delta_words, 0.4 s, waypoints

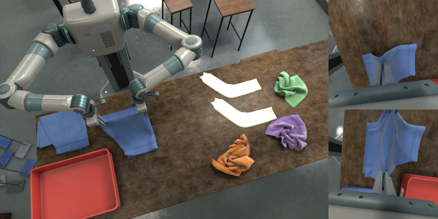R -385 1099 404, 9 100 0, 27 -2 -96, 7. L -173 1098 464, -7 100 -5, 27 -3 -96, 8. Base. Camera 1238, -4 91 40, 100 4 0

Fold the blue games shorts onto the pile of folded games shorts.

R right 2 up 64 near 7 tipnear 2 tipright 1 close 3 L right 2 up 63 near 8 tipnear 2 tipright 1 close 2 B500500500
